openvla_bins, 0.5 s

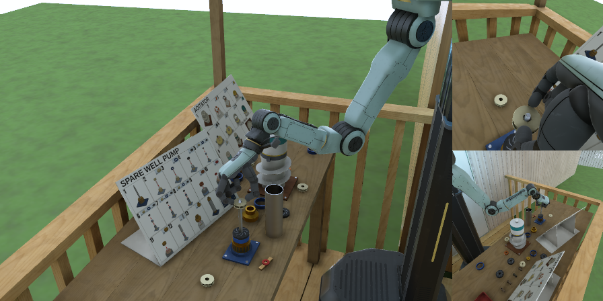R 41 159 1325, 14 98 14, -96 17 -21, 20, tips 22 29 129, 23 82 131, 8 54 76, -14 51 68. Base. Camera 994, -4 -87 -50

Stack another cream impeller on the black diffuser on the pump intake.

130 171 153 128 128 128 10 128 128 128 128 128 128 128 128 128 128 128 128 128 128 128
